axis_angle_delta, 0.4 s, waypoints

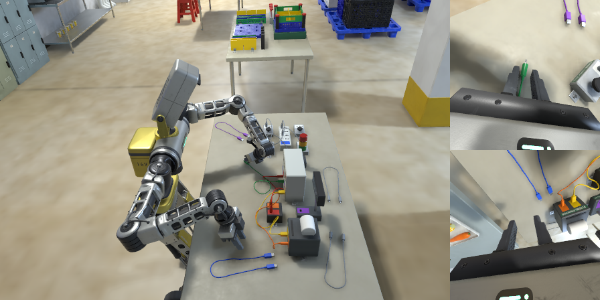R 374 -441 238, 33 0 -94, 16 99 5, 34. L 381 257 51, -46 56 -69, 78 63 -1, 23. Base. Camera 442 -1187 1208, -10 79 -60, 99 8 -7

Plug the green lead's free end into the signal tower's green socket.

right position: 0.0 0.0 0.0
left position: -1.2 1.7 -3.5; rotation: 0.00 0.00 -1.00 0.5
base: 0.0 0.0 0.0
